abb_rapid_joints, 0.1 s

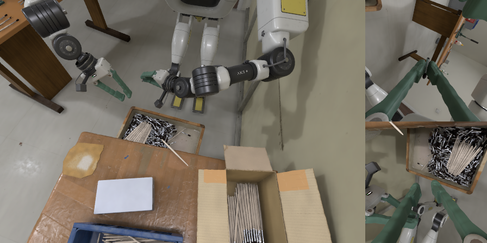R joints 124 46 -87 97 -65 18 -48, 613 -191 115, 1 53 -85, 23 -82 -52, 22. L joints 99 13 -70 82 -60 24 -38, 492 -145 97, -40 -80 -44, 2 -48 88, 3. Torso joints 312. Camera 1001 111 739, -46 -7 -89, -20 98 2
T_ROB_R: MoveAbsJ [123.5,46.0,-87.0,97.2,-65.4,17.9,-47.9], vmax, fine, tool0;
T_ROB_R: g_MoveTo 22.0;
T_ROB_L: MoveAbsJ [98.8,12.5,-70.3,81.8,-59.7,24.0,-37.6], vmax, fine, tool0;
T_ROB_L: g_MoveTo 3.4;
Set_torso [311.9];

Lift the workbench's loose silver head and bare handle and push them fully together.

T_ROB_R: MoveAbsJ [127.7,36.0,-92.9,91.1,-66.4,11.4,-55.6], vmax, fine, tool0;
T_ROB_L: MoveAbsJ [97.3,13.4,-69.7,85.5,-59.2,22.0,-35.9], vmax, fine, tool0;
T_ROB_L: g_MoveTo 0.0;
